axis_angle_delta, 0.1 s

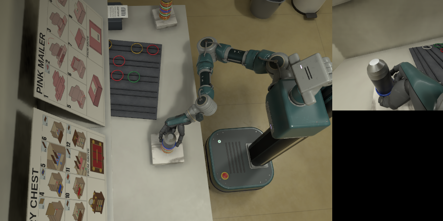R 525 61 110, 27 71 -65, 94 -35 0, 36, tips 15 12 125, 16 82 125, 6 44 66, -10 42 58, -21 41 53. Base. Camera 687 458 1514, -11 -36 -93, -99 10 8

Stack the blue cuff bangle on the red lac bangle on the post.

position: 0.0 0.0 -0.2; gripper: 2.1; thumb: 0.0 0.6 0.0; index: 0.0 -0.6 0.0; middle: 0.0 0.0 0.0; ring: 0.0 0.0 0.0; little: 0.0 0.0 0.0
